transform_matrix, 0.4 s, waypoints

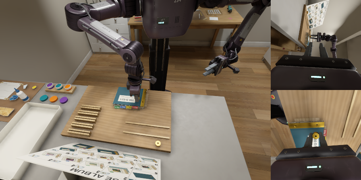R 445 -210 84, 0 0 -100, 98 -17 0, 22. L 336 196 132, 48 -88 0, 0 0 100, 24. Base. Camera 922 -192 663, -68 -3 -73, 4 100 -8
right matrix: 0.173 0.985 -0.003 0.445 0.985 -0.173 -0.001 -0.210 -0.001 -0.002 -1.000 0.084; gripper: 0.022
left matrix: 0.875 -0.002 0.484 0.336 0.484 -0.001 -0.875 0.196 0.002 1.000 0.000 0.132; gripper: 0.024
base: 0.000 0.000 0.000

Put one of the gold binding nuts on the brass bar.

right matrix: 0.172 0.985 -0.001 0.457 0.985 -0.172 -0.002 -0.183 -0.002 -0.001 -1.000 0.083; gripper: 0.000
left matrix: 0.875 -0.002 0.484 0.337 0.484 0.000 -0.875 0.196 0.002 1.000 0.001 0.132
